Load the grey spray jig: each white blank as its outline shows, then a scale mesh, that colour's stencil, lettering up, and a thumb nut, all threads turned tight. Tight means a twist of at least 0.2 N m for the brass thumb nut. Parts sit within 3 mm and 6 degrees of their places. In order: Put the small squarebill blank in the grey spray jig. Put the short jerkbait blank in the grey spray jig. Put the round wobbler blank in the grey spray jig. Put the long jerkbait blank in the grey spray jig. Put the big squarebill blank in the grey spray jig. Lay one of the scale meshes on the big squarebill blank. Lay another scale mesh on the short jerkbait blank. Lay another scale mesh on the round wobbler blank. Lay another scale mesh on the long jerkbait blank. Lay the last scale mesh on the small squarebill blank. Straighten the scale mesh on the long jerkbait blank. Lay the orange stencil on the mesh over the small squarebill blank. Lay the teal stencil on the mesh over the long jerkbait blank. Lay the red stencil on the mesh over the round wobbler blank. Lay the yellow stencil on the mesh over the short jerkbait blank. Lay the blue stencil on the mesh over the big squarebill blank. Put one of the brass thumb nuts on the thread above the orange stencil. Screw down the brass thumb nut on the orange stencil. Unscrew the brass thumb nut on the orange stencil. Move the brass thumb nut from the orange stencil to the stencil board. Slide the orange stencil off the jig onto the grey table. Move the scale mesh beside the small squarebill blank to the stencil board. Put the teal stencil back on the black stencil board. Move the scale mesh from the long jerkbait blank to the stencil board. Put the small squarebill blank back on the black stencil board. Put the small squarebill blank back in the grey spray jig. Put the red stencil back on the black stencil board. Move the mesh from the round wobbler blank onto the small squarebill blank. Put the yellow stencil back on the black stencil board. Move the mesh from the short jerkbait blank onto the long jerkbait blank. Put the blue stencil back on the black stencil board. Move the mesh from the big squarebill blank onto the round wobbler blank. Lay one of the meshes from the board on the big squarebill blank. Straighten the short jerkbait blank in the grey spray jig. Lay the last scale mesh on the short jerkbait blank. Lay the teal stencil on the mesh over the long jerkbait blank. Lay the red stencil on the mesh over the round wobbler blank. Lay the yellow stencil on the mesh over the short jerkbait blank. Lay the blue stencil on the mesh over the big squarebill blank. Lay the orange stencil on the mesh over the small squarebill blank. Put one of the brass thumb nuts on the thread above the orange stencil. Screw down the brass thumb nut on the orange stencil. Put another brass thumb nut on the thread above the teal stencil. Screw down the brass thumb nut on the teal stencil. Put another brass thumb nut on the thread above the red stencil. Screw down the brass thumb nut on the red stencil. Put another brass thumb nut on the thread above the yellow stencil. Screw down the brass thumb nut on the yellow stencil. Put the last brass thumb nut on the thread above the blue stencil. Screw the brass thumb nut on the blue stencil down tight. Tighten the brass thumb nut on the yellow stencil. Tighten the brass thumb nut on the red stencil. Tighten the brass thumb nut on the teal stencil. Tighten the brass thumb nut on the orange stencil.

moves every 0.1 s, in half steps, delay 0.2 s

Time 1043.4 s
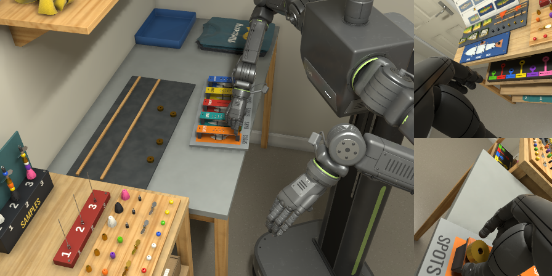C542 R522770560500600501471501404023t512515604i512563605m506536561r492534554l482534548e550681636 L537693400500600500591500543081t513510603i518411604m503410605r489410602l476412586e630668393

R502496497497392498500t500505500i500495500l501499501
R504496495497376498500
R504496495497378498500t500505500i500495500
R502496497497396498500t500504500i500495500
R500496500498448499500t500504500
